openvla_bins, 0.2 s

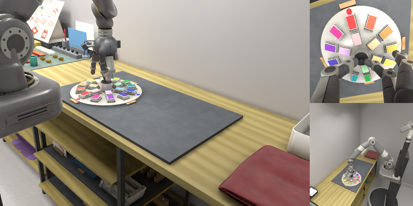R -210 -117 1218, -4 91 41, -49 -38 79, 14, tips 0 -20 174, 30 95 176, 0 17 177, -30 95 176. Base. Camera 492, 4 -91 -41

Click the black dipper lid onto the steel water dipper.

129 125 127 128 128 128 58 128 118 129 128 139 122 128 138 129 128 138 123 128 128 128
